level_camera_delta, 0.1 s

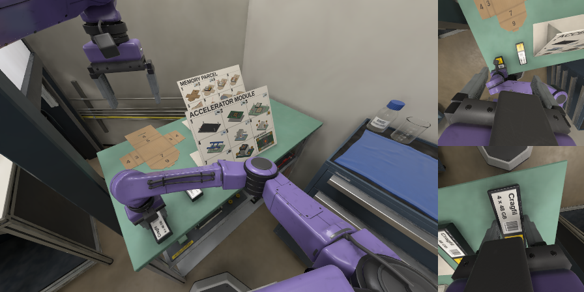R -216 544 201, 0 100 0, -78 0 -63, 51. L -210 187 359, 0 100 0, 97 0 24, 94. Camera 1427, 0 70 71, 100 0 0

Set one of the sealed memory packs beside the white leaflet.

R500497500500500500492 L500500500
